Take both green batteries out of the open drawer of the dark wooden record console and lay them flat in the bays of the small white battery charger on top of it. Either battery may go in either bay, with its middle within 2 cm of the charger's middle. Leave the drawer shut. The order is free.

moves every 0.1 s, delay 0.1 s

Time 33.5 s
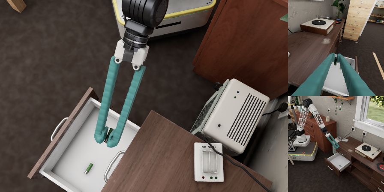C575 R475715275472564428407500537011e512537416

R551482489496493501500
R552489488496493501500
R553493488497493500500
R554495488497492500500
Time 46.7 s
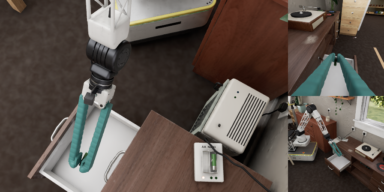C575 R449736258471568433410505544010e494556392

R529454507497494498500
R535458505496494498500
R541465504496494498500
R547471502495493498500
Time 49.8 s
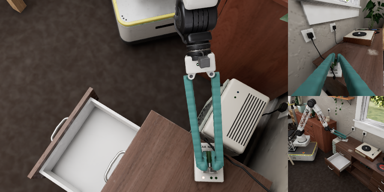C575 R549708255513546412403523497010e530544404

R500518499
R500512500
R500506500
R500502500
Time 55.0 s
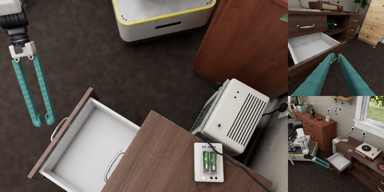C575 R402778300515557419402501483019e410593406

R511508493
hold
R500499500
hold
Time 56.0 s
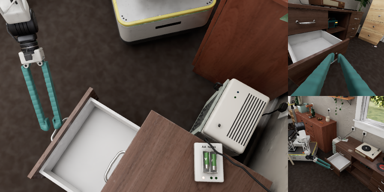C575 R407783298514557419401500483019e411597401

hold
R507500496
R514500491
R521500487
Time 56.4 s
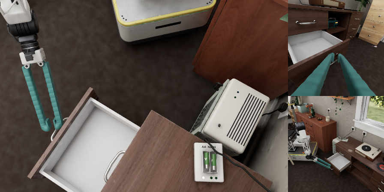C575 R409783297514557419401500483019e412597400

R526499484
R533499480
R539499476
R542500475
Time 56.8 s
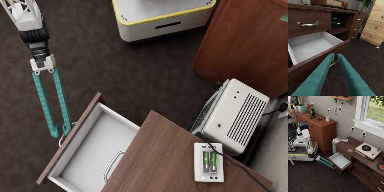C575 R420783289513557419401500484018e419596393

R542500475
R542500475
R542500475
R542500475
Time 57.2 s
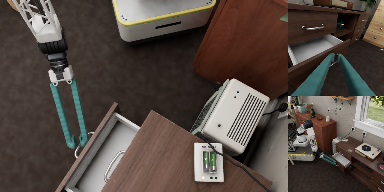C575 R437783278513557419401500484018e433596382

R542500476
R542500476
R542500476
R540500477
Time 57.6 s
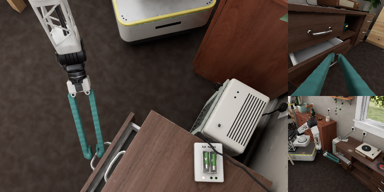C575 R454783267513557419401500484018e449596372

R537499479
R530499483
R523500486
R517500490
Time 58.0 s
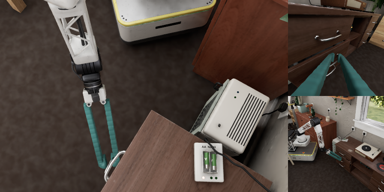C575 R469783258513558419401500484018e464596364

R513500492
R507500496
R503500499
hold
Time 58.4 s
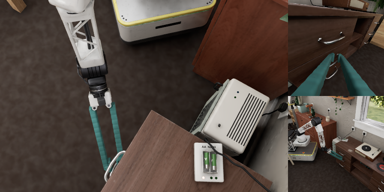C575 R472783256513557419401500484018e467596363

R501500500
R500499501500499500540
R495496509500500500540
R488491518500500500540
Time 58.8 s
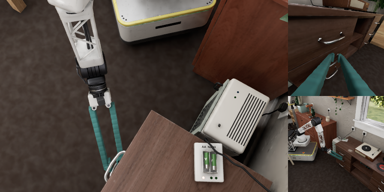C575 R472783257514557419401500483019e466596363

R480486528500500500540
R474484536500500500540
R473481539500500500540
R472481540501500500540
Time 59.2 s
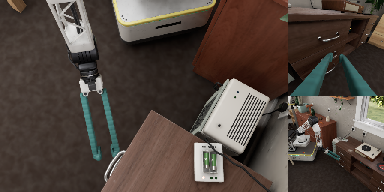C575 R463777270513557419401500483044e459591371

R473482539501499500540
R475483537500499500540
R480487529500500500540
R486490520501500500540
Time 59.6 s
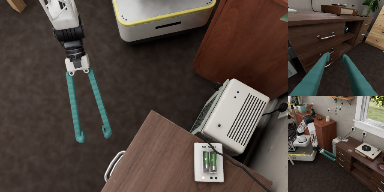C575 R452769288514557419401500483084e445581386

R493496510501500500540
R498498503500500500540
R501500500500500500540
R500500500500500500540
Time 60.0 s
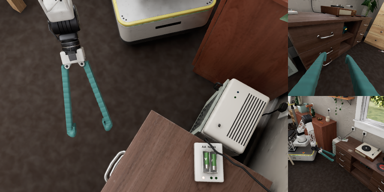C575 R450768290514557419401500483120e444580389

R500500500500500500540
R500500500500500500540
R500500500500500500540
R500500500500500500540
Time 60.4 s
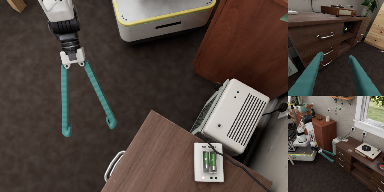C575 R450768290514557419401500483152e444580389

R500499500500500500534
hold
hold
hold
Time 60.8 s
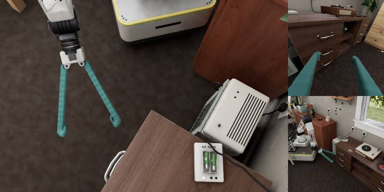C575 R450768290514557419401500483188e444580389

hold
hold
hold
hold
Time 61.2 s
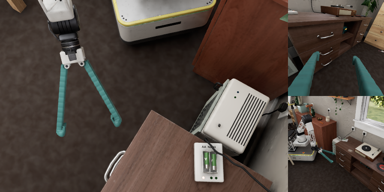C575 R450768290514557419401500483190e444580389

hold
hold
hold
hold
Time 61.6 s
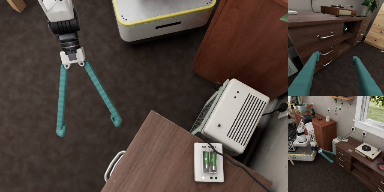C575 R450768290514557419401500483190e444580389

done
